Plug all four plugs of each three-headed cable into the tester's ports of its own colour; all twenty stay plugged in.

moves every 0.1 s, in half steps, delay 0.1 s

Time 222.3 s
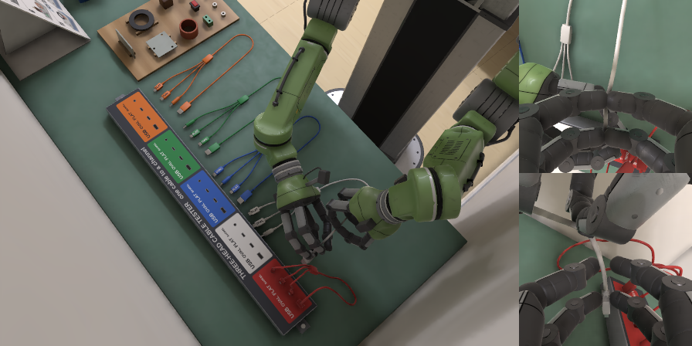C569 R544726301536515408432437464007t518489646i518512647m482511648r482489647e552693425 L556718312468595507568528432000t518507632i518495632m482493632r482506632e622689361

Rm500490496r500510498
Rm500488496r500511497
Rm500487494r500513495
Rm500485493r500514493
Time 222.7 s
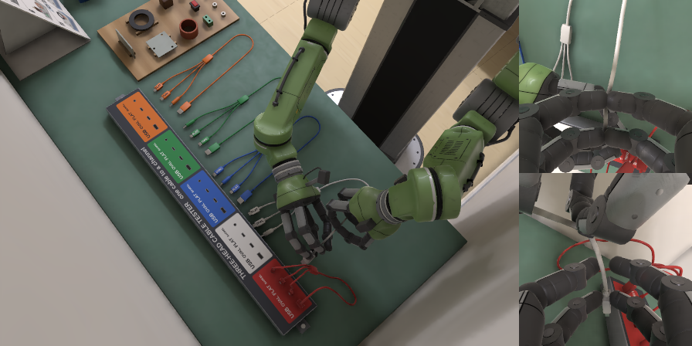C569 R544726301536515408432437464007t518489646i518511647m482510648r482490648e552693425 L556718312468595507568528432000t518507632i518495632m482493632r482506632e622689361

hold
hold
Rt500504500i500495500m500498499r500503499 Lt501488490i500518485m500519485r500481485
Lt501499495i500504493m500506493r500495493
Rt500505500i500494500 Lt500512499i500487498m500490498r500511498
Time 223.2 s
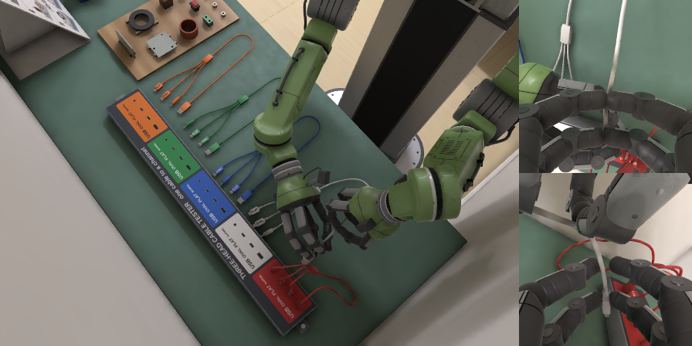C569 R544726301536515408432437464003t518490646i518510647m482510648r482490648e552693425 L556718312468595507568528432000t518507631i518495632m482493632r482506632e622689361

Rt500505500i500495500m500497499 Lt500517501i500481500m500484499r500517499
Rt500510495i500484492m500481491r500520490 Lt500518503i500480502m500482501r500519501
Rt500526484i500463473m500459473r500542472 Lt500509501i500489501m500489501r500511501
Rt500538468i500449448m500445448r500555447 Lt500502499
